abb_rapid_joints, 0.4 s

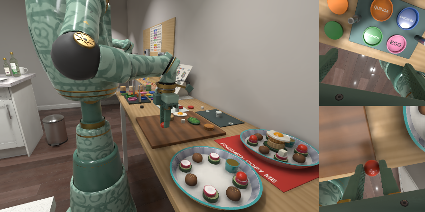R joints -26 53 2 126 81 -107 65, 233 -378 106, -1 1 -100, -8 -100 -1, 25. L joints 31 76 -50 126 98 -98 76, 307 353 191, 0 0 -100, 0 -100 0, 110. Torso joints 525. Base. Camera -33 -863 357, 42 85 -32, 90 -44 2
T_ROB_R: MoveAbsJ [-25.6,52.5,1.7,125.5,81.0,-106.8,65.2], vmax, fine, tool0;
T_ROB_R: g_MoveTo 25.1;
T_ROB_L: MoveAbsJ [30.9,76.3,-50.2,125.8,98.3,-97.6,76.2], vmax, fine, tool0;
T_ROB_L: g_MoveTo 110.0;
Set_torso [525.3];
Set_base [0.0,0.0,0.0];

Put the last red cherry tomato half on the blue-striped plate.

T_ROB_R: MoveAbsJ [-31.1,52.5,16.8,106.7,83.9,-97.5,41.0], vmax, fine, tool0;
T_ROB_R: g_MoveTo 22.8;
T_ROB_L: MoveAbsJ [31.0,76.3,-50.1,125.9,98.5,-97.9,76.3], vmax, fine, tool0;
Set_base [-0.1,0.2,0.0];
